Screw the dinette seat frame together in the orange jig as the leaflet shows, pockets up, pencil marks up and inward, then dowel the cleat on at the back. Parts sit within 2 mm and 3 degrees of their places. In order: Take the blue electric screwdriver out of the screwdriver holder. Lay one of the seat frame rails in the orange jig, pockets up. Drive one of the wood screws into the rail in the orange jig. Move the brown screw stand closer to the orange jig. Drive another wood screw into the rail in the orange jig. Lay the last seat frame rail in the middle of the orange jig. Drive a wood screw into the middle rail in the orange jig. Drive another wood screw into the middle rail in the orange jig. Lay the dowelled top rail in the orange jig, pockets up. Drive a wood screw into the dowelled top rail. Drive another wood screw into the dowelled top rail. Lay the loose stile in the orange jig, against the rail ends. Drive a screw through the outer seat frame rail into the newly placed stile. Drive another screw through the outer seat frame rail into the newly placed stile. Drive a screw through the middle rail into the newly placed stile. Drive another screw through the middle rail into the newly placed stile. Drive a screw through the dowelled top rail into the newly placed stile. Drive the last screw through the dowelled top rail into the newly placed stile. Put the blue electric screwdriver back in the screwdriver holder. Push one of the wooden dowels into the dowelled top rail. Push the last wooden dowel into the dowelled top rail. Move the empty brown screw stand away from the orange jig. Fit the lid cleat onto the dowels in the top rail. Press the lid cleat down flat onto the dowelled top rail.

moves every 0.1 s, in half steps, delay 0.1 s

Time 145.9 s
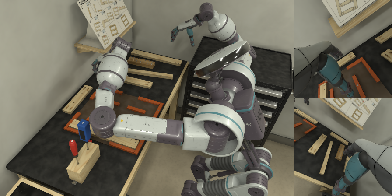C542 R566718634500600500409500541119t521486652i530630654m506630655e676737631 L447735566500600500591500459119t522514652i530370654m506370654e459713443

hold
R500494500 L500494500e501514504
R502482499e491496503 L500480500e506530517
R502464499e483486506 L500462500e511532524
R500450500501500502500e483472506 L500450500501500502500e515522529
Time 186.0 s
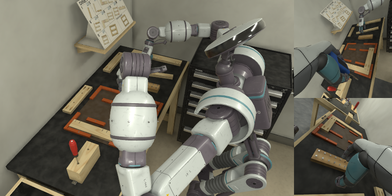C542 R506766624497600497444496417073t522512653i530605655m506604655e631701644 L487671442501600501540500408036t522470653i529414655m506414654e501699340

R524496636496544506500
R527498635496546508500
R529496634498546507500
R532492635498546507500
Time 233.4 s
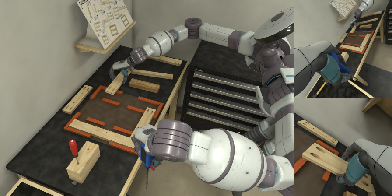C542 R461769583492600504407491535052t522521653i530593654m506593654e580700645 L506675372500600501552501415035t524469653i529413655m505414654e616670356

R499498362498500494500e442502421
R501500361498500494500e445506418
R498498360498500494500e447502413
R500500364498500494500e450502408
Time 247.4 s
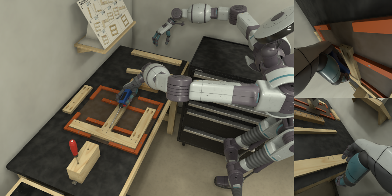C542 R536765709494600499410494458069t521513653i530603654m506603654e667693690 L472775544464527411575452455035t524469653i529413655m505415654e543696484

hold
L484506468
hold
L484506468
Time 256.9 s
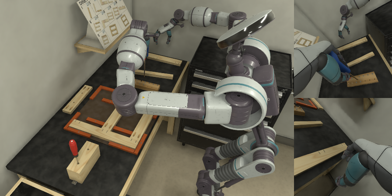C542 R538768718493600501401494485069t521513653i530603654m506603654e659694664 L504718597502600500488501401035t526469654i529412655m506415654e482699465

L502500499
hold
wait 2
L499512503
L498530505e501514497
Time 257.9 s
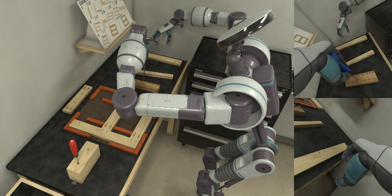C542 R538768718493600501401494485069t521513653i530603654m506603654e659694664 L503729599502600501489501401035t526469654i529412655m506415654e483705463

L502528499
L503518497
L503512497
L502506499
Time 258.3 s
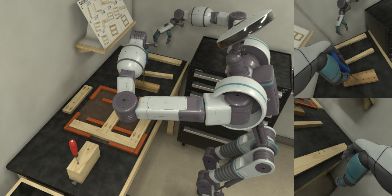C542 R538768718493600501401494485069t521513653i530603654m506603654e659694664 L503734598502600501489501401035t526469654i529412655m506415654e483708463

L499502504
L498502505
L496502506
L494504506
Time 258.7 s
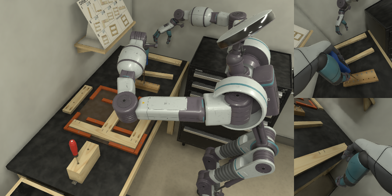C542 R538768718493600501401494485069t521513653i530603654m506603654e659694664 L503734599502600501488501401035t526469654i529412655m506415654e483708463

L496506501
L499510496
L501512496
L502512495
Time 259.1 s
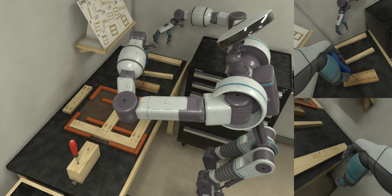C542 R538768718493600501401494485069t521513653i530603654m506603654e659694664 L503734599502600501488501401035t526469654i529412655m506415654e483709463

hold
L502508499
L500502500
L500494500
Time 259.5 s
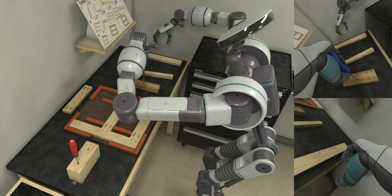C542 R538768718493600501401494485069t521513653i530603654m506603654e659694664 L503735599502600501489502401035t525469654i529412655m506415654e483709463

L500482500
L500470500
L500462500
L502460499
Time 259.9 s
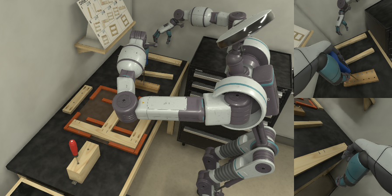C542 R538768718493600501401494485069t521513653i530603654m506603654e659694664 L503731599502600501489501401035t525469654i529412655m506415654e483707463

L502452499e497466510
L500448500
L498462501
hold
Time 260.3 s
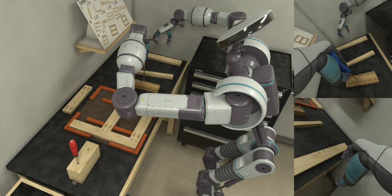C542 R538768718493600501401494485069t521513653i530603654m506603654e659694664 L503722599502600501488501401035t525469654i529412655m506415654e482701465

hold
hold
Rt500519500i500510500m500518500
Rt498521500i499504501
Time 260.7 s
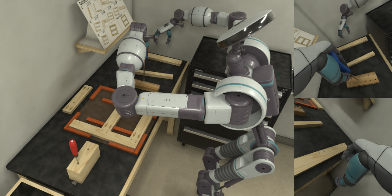C542 R538768718493600501401494485069t521514653i530603654m506603655e659694664 L503721599502600501488501401035t525469654i529412655m506415654e482701465

Rt501532495i499503501m500518500
Rt504534489i500501501m500514499
Rt506533487i500503501m500510500
Rt507530484i500504501
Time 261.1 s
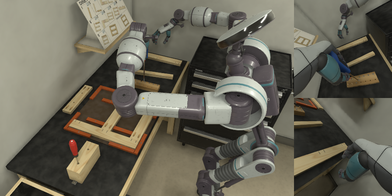C542 R538768718493600501401494485046t523552647i529609656m506627655e659694664 L503721599502600501488501401035t525469654i529412655m506415654e482701465

Rt507527480i500504500
Rt506525479i500505500
Rt505520482i500506500
Rt504515486
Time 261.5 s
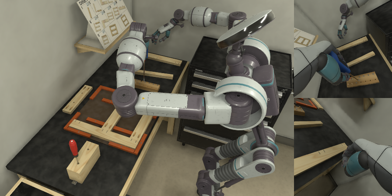C542 R538768718493600501401494485017t531586624i529615656m506631655e659694664 L503721599502600501488501401035t525469654i529412655m506415654e482701465

Rt504513488i500505499
Rt502509491i500507499
Rt502506493
Rt503503496i500504499
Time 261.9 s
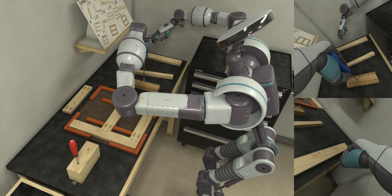C542 R538768718493600501401494485010t537598615i529626655m506631655e659694664 L503721599502600501488501401035t525469654i529412655m506415654e482701465

R502500499t503502497i500502499
Rt503502498
R503498501t504501498
Rt504501499
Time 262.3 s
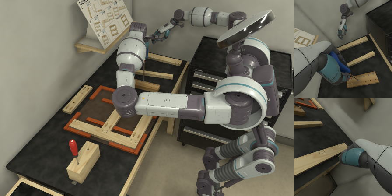C542 R538768718493600501401494485012t542597615i530628654m506631655e659694664 L503721599502600501488501401035t525469654i529412655m506415654e482701465

Rt504501499
Rt503502497
Rt502503496 L502488499498500501500
Rt502502496 L502472499497500503500
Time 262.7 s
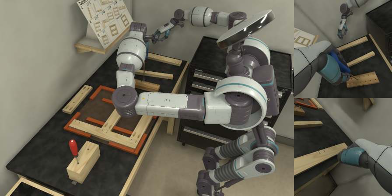C542 R539768718493600501401494485010t548598613i529626655m506631655e660694664 L503721599502600501488501401035t525469654i529412655m506415654e482701465

Rt503502497 L506466498494496506500
Rt503501498 L510476498488492513500
Rt504501498 L514494497482486519500
Rt504500499 L514514497475482524500
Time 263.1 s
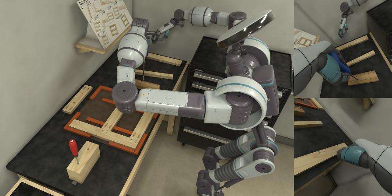C542 R538768718493600501401494485009t552599611i529626655m506631655e659694664 L504717598496600494493494400035t525469654i529412655m506415654e483692469

Rt505499499 L510528492470480530500
Rt505499499 L504536488467478533500e515440552
Rt502502497 L495542481467478533500e516440545
Rt500503495 L483548472467476533500
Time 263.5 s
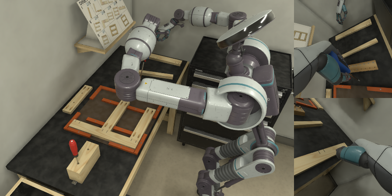C542 R539768718493600501401494485009t558599609i529626655m506631655e659694664 L504723595478593471511473404035t525469654i529412655m506415654e485681478

Rt500503495 L472552463467478533500
R501504497t502501496 L462562454465478534500
Rt503501497 L452562449465478534500
Rt503501498 L444566444465476534500
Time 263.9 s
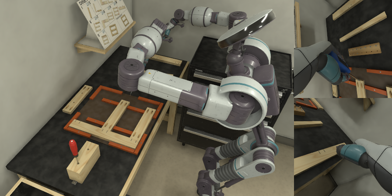C542 R539768718493600501401494485006t559602604i529626655m506631655e659694664 L497734585465576446534456417035t525469654i529412655m506415654e488676485

Rt503501498 L438572440467478533500e509500524
Rt502501498 L432576435466478536500e509506524
Rt502501497 L427578433467478533500e506520523
Rt502501497 L425580434469478531500e512504532
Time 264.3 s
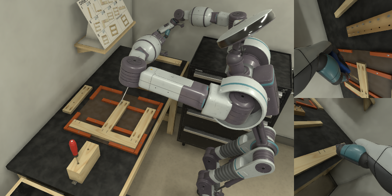C542 R539768718493600501401494485004t562603601i529626655m506631655e660694664 L484748571461551424558450436035t525469654i529412655m506415654e489678490

Rt502501497 L430582436472482527500e512500528
L442576445478488523500e507518519
L461572457488492513500e499534504
Rt499500499 L479562471
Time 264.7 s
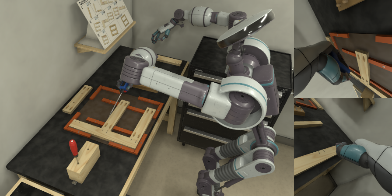C542 R539768718493600501401494485003t564605597i529626655m506631655e660694664 L470765557464528411575451455035t525469654i529412655m506415654e491682495

L491534486499500503500
L500516494
Rt499499499 L502502499
hold
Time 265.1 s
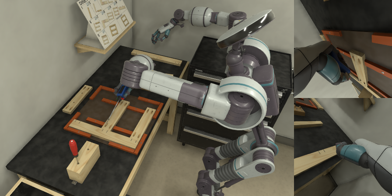C542 R539768718493600501401494485003t563604596i529626655m506631655e660694664 L469770555464527411575452455035t525469654i529412655m506415654e491684494

hold
Rt499500499 L498510494
Rt499500499 L495518487502500499500
L493518479
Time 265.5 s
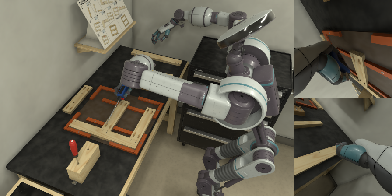C542 R539768718493600501401494485004t562604595i529626655m506631655e660694664 L469771555464527411575452455035t525469654i529412655m506415654e490686493

L489512474
Rt502500502 L485510465
Rt502500503 L484510461
Rt502500503 L485508465e488492468
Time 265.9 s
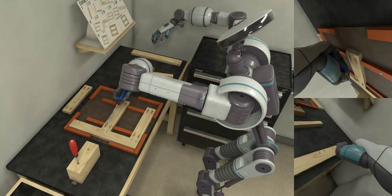C542 R539768718493600501401494485004t563604596i529626655m506631655e660694664 L466774547464527411575452455035t525469654i529412655m506415654e488686488

Rt502500502 L490506472
L488506472
L488508472
L486508473
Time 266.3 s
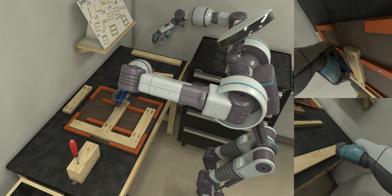C542 R540768719493600501401493485004t565604598i529626655m506631655e660694664 L466774547463528411575452454035t526469653i529412655m506415654e487686487

L486508473
L485508471
hold
L485508469
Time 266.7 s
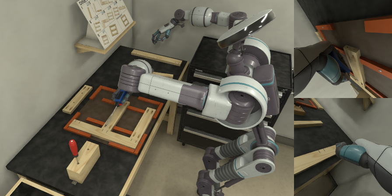C542 R539768719493600501401493485004t565604599i529626655m506631655e660694664 L466775547464528411575452454035t526469653i528412655m506415653e487686487

hold
L485506469
L484506468
hold
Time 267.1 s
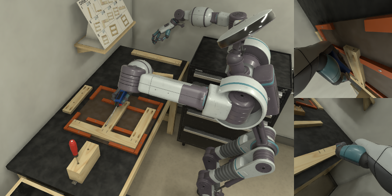C542 R539768719493600501401493485004t565604598i529626655m506631655e660694664 L466774546464528411575453454035t527469653i528412655m506416653e487686486

L482508468
hold
hold
L484508468
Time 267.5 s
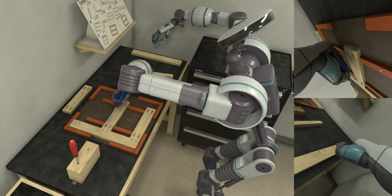C542 R539768719493600501401493485004t565604598i529626655m506631655e660694664 L465774546464528411575453454034t527469653i528412655m506416653e487686486

hold
L484506468
L482506468
L482508468
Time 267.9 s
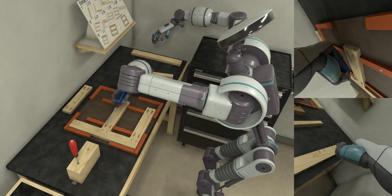C542 R539768719493600501401493485004t565604598i529626655m506631655e660694664 L465774546464528411575453454034t528469653i528412655m506416653e487685485

L484508468
L484508468
hold
L484508468
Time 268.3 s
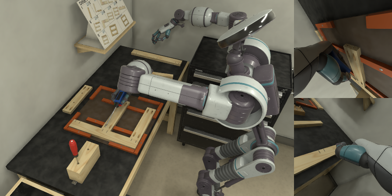C542 R539768719493600501401493485004t565604598i529626655m506631655e660694664 L465774545464528411575453454034t528469653i528412655m506416653e487685485

L484508468
L484508468
L484508468
L484508468
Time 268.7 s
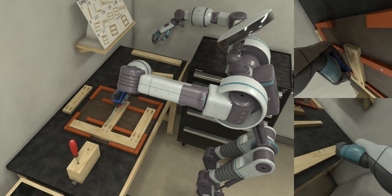C542 R539768719493600501401493485004t565604599i529626655m506631655e660694664 L465774545464528411575453454034t529469653i528412655m506417653e487685484

L484510468
L484510468
L483510466
hold
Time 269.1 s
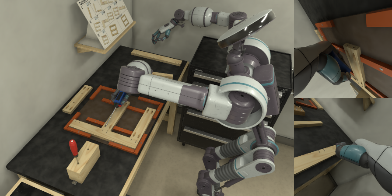C542 R539768719493600501401493485004t565604598i529626655m506631655e660694664 L464774545464528411576453454034t530469653i528412655m506417653e487685484

hold
L483508466
hold
hold
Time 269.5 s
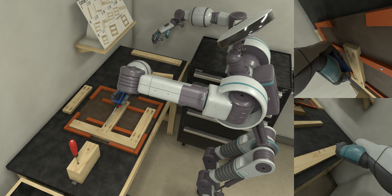C542 R539768719493600501401493485004t565604598i529626655m506631655e660694664 L464774544464528411576453454034t530469653i528412655m506417653e486685484

L484510468
hold
hold
hold
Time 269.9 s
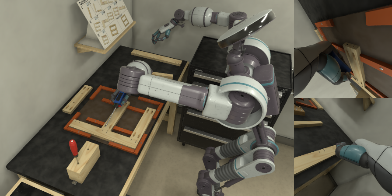C542 R539768719493600501401493485004t565604598i529626655m506631655e660694664 L464774544464528411576453454034t531469653i528412655m506417653e486685484

L485508469
hold
hold
R481498477 L495502491
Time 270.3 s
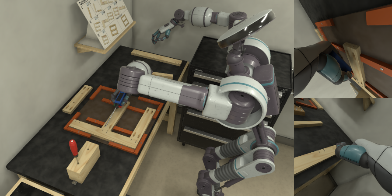C542 R539768719493600501401493485004t565604598i529626655m506631655e660694664 L464774544464528411576454454032t535469653i527412655m506420652e486685484

R462502454500502500500 L505496513e507494519
R440506428 L512486534
R429510415501504502500 L520470548t497465488m501512495
R421514405499506503500 L518448543501502497500
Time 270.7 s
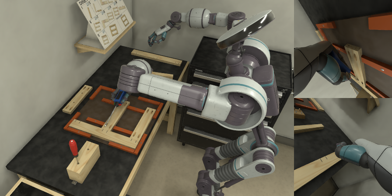C542 R525770703493600501401493487004t565604598i529626655m506631655e657695664 L466771550464528411575452455034t528469653i529412655m506416654e488685489

R419514400499506504500 L510432522503502497500
R415510395e462498505 L491424488507502495500e491448463
R413508393501504504500e453496504 L474426458512502493500e480440428
R410506392501506504500e444498505 L455430427520502491500e472444382
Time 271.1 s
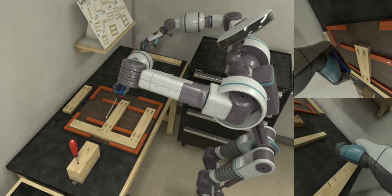C542 R511772685491600501401491491004t565604598i529626655m506631655e649695665 L465757549463533413573452451034t528469653i529412655m506416654e487675483

R413510393499506503500e439502503 L442438404528502488500e468452341
R413510395499506503500e435506502 L435444390529502487500e480464316
R413508395499506504500e430504500 L433444384531504485500e489470310
R413508395501508504500e425504497 L434446381529502485500e506478311
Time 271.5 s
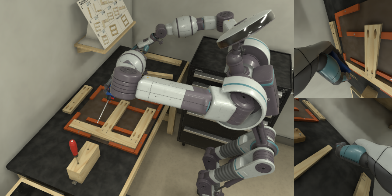C542 R490774659489599501401489496004t565604598i529626655m506631655e635695665 L451745525465555424566457439034t528469653i529412655m506416654e483666447

R413506395501508504500e415504495 L436444381529502487500e519486317
R414504397501508504500e411510490 L438446382528502488500e532496325
R412502398499508504500e408512487 L438444382527500486500e538504333
R411500396499510504500e404516482 L440446381525500487500e547506347
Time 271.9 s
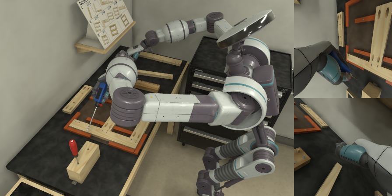C542 R474775640487599502401487501004t565604598i529626655m506631655e617697663 L440736504470570435563464431034t528469653i529412655m506416654e489665410

R413504395501510504500e402520476 L441446379525500487500e555512359
R412498398501510504500e400520470 L442442381526498489500e560514372
R412496398501512504500e397520463 L444442380526498489500e562516388
R412496398501512504500e395520457 L448444379524498489500e560518402
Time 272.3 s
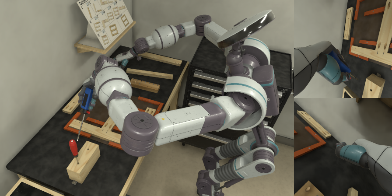C542 R454775615486599503402485510004t565604598i529626655m506631655e596701657 L427724477477584451560472425034t528469653i529412655m506416654e502668383

R411496396501512504500e394520449 L448442379524496489500e559518415
R413498395501512504500e394520443 L448446379521496488500e551518428
R411494396501514504500e394516436 L448444379522496490500e544514439
R412494398501514504500e395516427 L449448378522496490500e542514451
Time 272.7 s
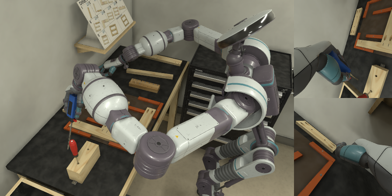C542 R436774593484599504403484519004t565604598i529626655m506631655e574704645 L417713452485593465560480423034t528469653i529412655m506416654e513671368

R413494395501514504500e397514420 L449446376522494490500e534512460
R413492395502514506500e400510413 L449448376522494490500e526508472
R415496399502512506500e405512407 L451452375522494490500e519506482
R419498410501512504500e415512407 L451450375522494490500e511500490
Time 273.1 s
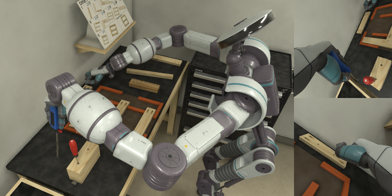C542 R418772572482598506406481528004t565604598i529626655m506631655e553707626 L407702426493598481562489422034t528469653i529412655m506416654e519673361

R428510424501510504500e428514411 L451452377522494490500e502496499
R441530449501508504500 L456456384520494491500e493494509
R454548472501506502500 L461460397516496492500e487490517
R468554493 L470470424511496494500
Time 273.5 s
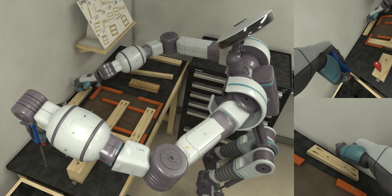C542 R408778561482598507408480533004t565604598i529626655m506631655e541711610 L399695405500600494564495423034t528469653i529412655m506416654e518672362

R478542504 L480476452508498497500
R492526507 L492488477
R499512504
hold
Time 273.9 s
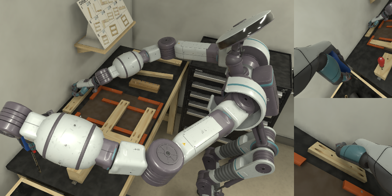C542 R405784561481598507408480533004t565604598i529626655m506631655e539715607 L397693399501600498564498423034t528469653i529412655m506416654e516671365

hold
hold
hold
R501500502
R501500502 L499496503
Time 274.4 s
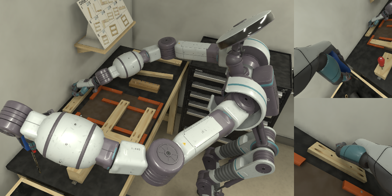C542 R405784562481598507408480533004t565604598i529626655m506631655e539715607 L397693399501600497564497423034t528469653i529412655m506416654e516671364

hold
hold
hold
R493510505
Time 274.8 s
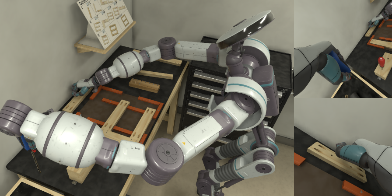C542 R405784562481598507408480533004t565604598i529626655m506631655e539715607 L396693399501600497564497423034t528469653i529412655m506416654e516671365

R486522509e495504485
R489530506
R496530501501500502500
R513526495
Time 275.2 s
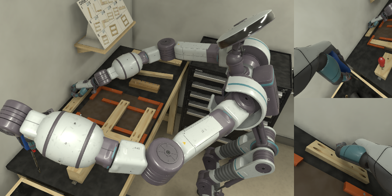C542 R403789563481598507408480533004t565604598i529626655m506630655e539717604 L397693399501600497564497423034t528469653i529412655m506416654e516671365

R523512492
R530500489i501505498
R530498489i501506498
R519480493i501508497e505484515
